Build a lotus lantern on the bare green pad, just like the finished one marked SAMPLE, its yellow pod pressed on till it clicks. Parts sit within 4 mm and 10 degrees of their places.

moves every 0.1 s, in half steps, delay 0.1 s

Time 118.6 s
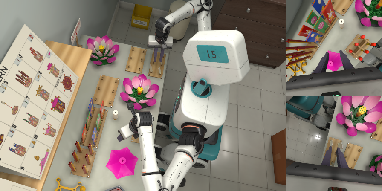C560 R558780474510599495401510507020e612718522 L510779352477597507582516556046e540727275

R521530555506514491500
R511534521
R505522503
R502508500502500499500
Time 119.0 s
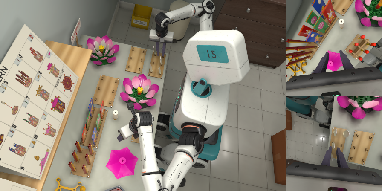C560 R563786487515599496403516518020e618727525 L510779352477597507582516556046e539727275

hold
hold
R500510500
R502522499
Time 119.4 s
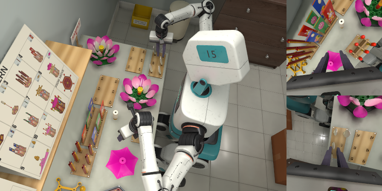C560 R563787487516599497403516519020e618727525 L510779352477597507582516556046e539727275

R504528499
R506528500
R504522499e501518504
R502514499500500500480
